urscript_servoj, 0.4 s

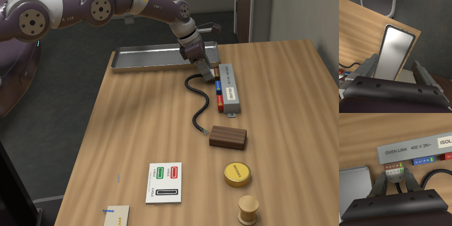R joints -31 90 -3 33 -21 45 -126, 630 95 832, 38 -7 -92, -16 -99 1, 47. L joints 14 19 21 107 0 33 -14, 404 276 986, 0 0 -100, 0 100 0, 94. Torso joints 743. Camera 440 -870 1453, 4 78 -62, 99 -12 -9
servoj([-0.5484, 1.5639, -0.0511, 0.5792, -0.3697, 0.7848, -2.2027]) # right
rq_move(128) # right
servoj([0.2439, 0.3278, 0.3665, 1.8661, 0.0036, 0.5804, -0.2475]) # left
rq_move(0) # left
set_torso([0.743])

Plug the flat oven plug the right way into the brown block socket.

servoj([-0.5490, 1.5668, -0.0509, 0.5750, -0.3711, 0.7835, -2.2028]) # right
rq_move(154) # right
servoj([0.2461, 0.3301, 0.3663, 1.8639, 0.0039, 0.5817, -0.2492]) # left
